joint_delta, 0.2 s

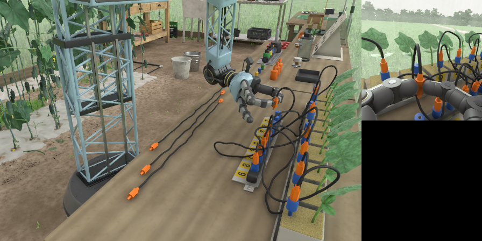R joints -6 82 17 109 18 -99 76, 772 159 137, 99 -13 -10, -13 -99 0, 5, tips 0 -18 158, 30 111 168, 0 11 160, -30 105 171. Torso joints 755. Base. Camera 1195 -618 495, -66 60 -45, 67 74 1

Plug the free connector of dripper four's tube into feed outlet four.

R492548480450473479514495t500514491i500502498m500476484r500498501 B500500500
